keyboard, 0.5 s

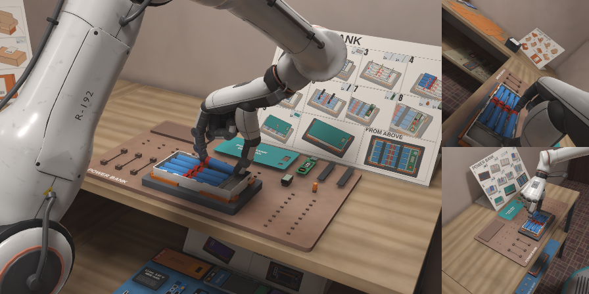R 20 464 923, -10 99 5, -87 -11 48, 39, tips 21 25 177, 22 107 178, 9 64 89, -15 61 79, -31 59 72. Camera 527, 2 43 90, 100 -4 0

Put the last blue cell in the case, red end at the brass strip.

> s1 z5 thumb -1 -12 1 index -1 11 1
